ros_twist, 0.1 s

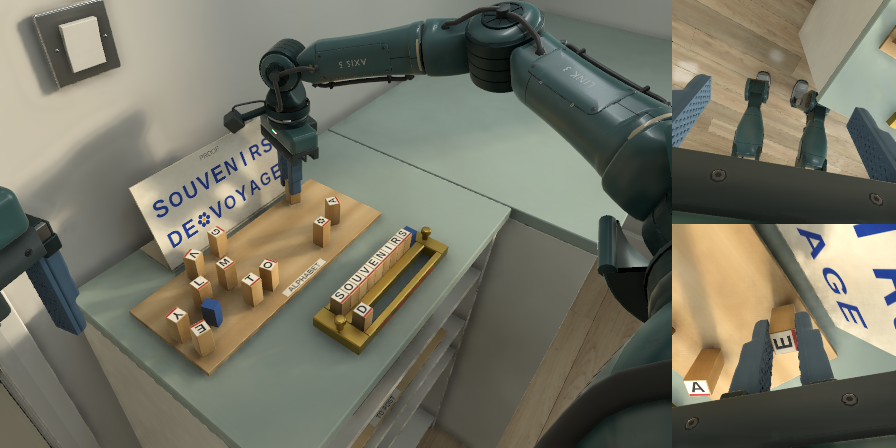R 550 -446 50, 0 0 -100, 82 -57 -1, 19. L 471 94 283, 0 0 -100, 0 -100 0, 110. Base. Camera 226 162 558, 27 -70 -66, -92 -39 3

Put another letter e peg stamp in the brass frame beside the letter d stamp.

right_twist: {linear: {x: 0.002, y: 0.002, z: 0.027}, angular: {x: 0.00, y: 0.00, z: 0.00}}
right_gripper: {position: 0.015}
left_twist: {linear: {x: 0.000, y: 0.000, z: 0.000}, angular: {x: 0.00, y: 0.00, z: 0.00}}
left_gripper: {position: 0.110}
cmd_vel: {linear: {x: 0.000, y: 0.000}, angular: {z: 0.00}}
